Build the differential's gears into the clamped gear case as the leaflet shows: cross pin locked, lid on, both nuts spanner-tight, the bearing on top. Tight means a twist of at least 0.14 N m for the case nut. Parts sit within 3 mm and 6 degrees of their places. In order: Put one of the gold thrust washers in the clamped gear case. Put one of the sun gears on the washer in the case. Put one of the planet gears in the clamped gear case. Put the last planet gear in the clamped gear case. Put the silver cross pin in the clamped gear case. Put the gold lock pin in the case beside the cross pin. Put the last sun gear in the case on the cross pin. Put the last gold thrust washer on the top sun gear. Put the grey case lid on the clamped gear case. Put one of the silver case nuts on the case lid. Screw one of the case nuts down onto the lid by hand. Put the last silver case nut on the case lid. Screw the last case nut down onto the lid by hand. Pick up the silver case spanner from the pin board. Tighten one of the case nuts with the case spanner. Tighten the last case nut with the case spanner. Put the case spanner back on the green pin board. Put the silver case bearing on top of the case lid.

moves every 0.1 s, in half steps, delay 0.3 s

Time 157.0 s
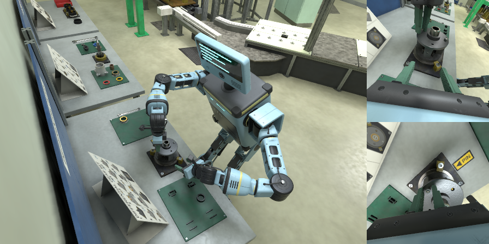C544 R479753460500600501487499599021e479699537 L511754439447551568578499562064e617723387

R500500500500394500500
R500500500500394500500
R500500500500392500500
R500500502500392500500
R500500502500394500500
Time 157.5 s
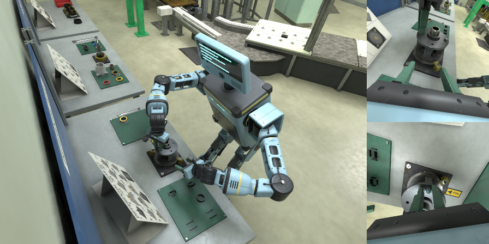C544 R479753460500600501409499542021e479701537 L511754439447551568578499562064e617723387

R500500500502392500500
R500500498502392500500
R500500498500392500500
R498500500500394500500
R498500502500392500500e498500502
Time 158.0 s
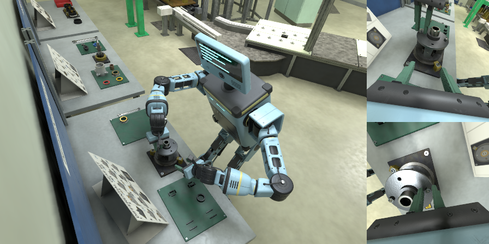C544 R479753460500600501416500445021e479703537 L511754439447551568578499562064e617723387

R500500500500394500500
R500500500500394500500
R500498500500392500500
R500502500502392500500
R500500500502394500500
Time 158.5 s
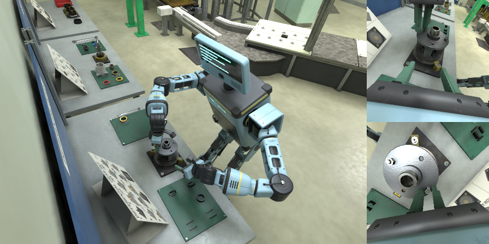C544 R479754460499600501501501400021e478704537 L511754439447551568578499562064e617723386

R500500498500400500500
R500500500500438500500
R500500500500478500500
R500500500
hold
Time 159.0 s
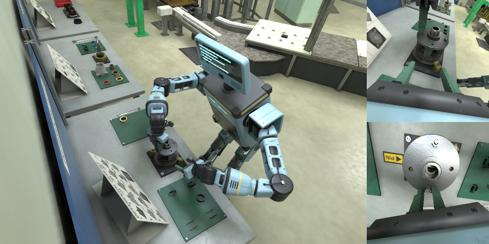C544 R479753460499600501584501446021e478705536 L511754439447551568578499562064e617723386

R500500500500500500479
hold
hold
hold
hold
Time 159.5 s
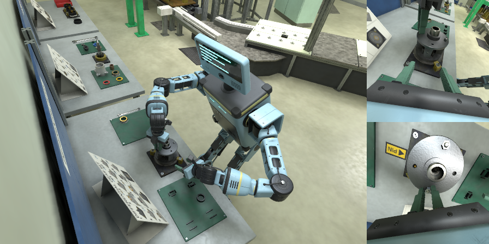C544 R479753460499600501589501455013e478705537 L511754439447551568578499562064e617723386

hold
R500500500500544500500
R500500500500590500500e502492500
R500500500500606500500
R500500500500608500500
R500500500500608500500
R500500500500606500500
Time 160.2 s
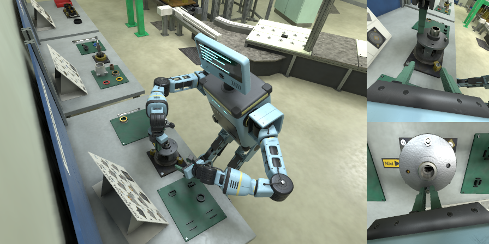C544 R479753460499600501562501422012e479704536 L511754439447551568578499562064e617723386

R500500500500606500500
R500500500500608500500
R500500500500606500500
R500500500500608500500e500492504
R500500500500608502500
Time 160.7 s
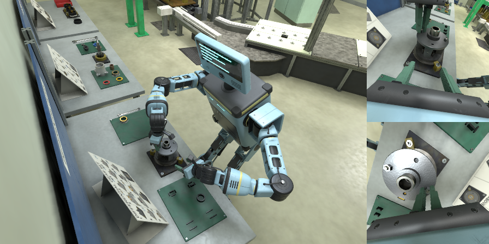C544 R479753460500600502468502405012e479703536 L511754439447551568578499562064e617723387

R500500498500608502500
R500500498498606500500
R500500498498606500500
R500500498500606500500
R500500498500608502500
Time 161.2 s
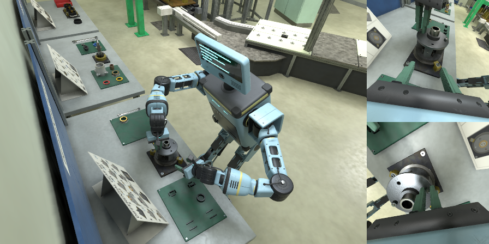C544 R479753460500600502403500477012e479702536 L511754439447551568578499562064e617723386

R500500498500608502500e502490502
R500500498500608500500
R500500498500606500500
R500500498500606500500
R500502498500606502500
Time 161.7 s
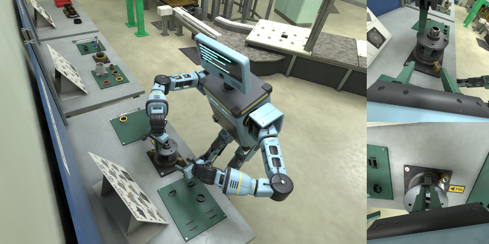C544 R479753460500600502429499570012e479700537 L511754439447551568578499562064e617723387

R498502498500606502500e504484500
R498502498500608500500
R498502500500608500500
R498502500500606500500
R498502500500600502500
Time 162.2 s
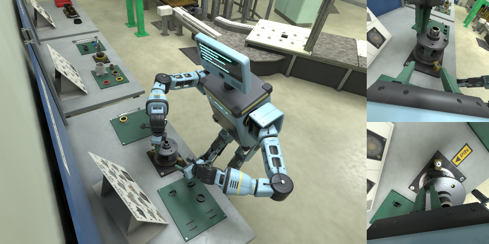C544 R479753460500600502521498598012e480698536 L511754439447551568578499562064e617723387

R500502500500562502500
R500500500500522500510
R500500500500504500509
hold
R500500500
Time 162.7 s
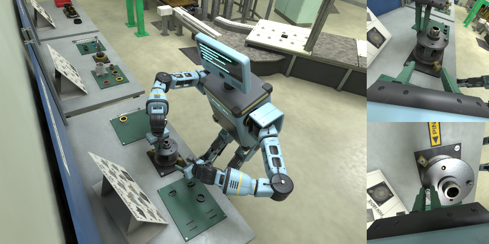C544 R479753460500600502584500555013e480696536 L511754439447551568578499562064e617723387

R500500500500492500500
R500500500500456500500
R500500500500416500500
R500500500500396500500
R500500500500394500500
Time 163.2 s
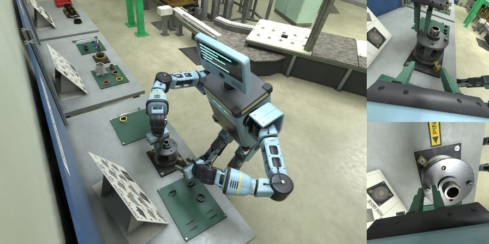C544 R479754460500600502580499559021e480696536 L511754439447551568578499562064e617723387

R500500500500392500500
R500500500500392500500
R500502500500394500500
R500500500500392500500
R500500500502392500500
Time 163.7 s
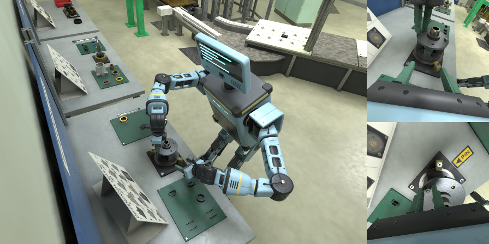C544 R479753460499600501497499600021e479698537 L511754439447551568578499562064e617723387

R500500500502394500500
R500500500500394500500
R500500502500392500500
R500500502500394500500
R500500500500394498500
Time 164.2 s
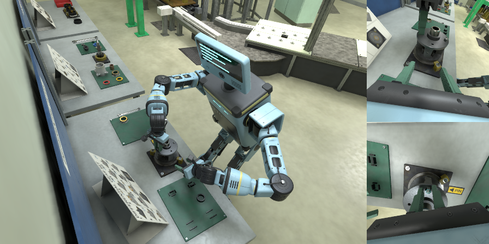C544 R479753460499600502414499550021e479701536 L511754439447551568578499562064e617723387

R500500500500394498500
R500500500500394500500
R498500500500392500500
R500500500500392500500
R500500500500392500500
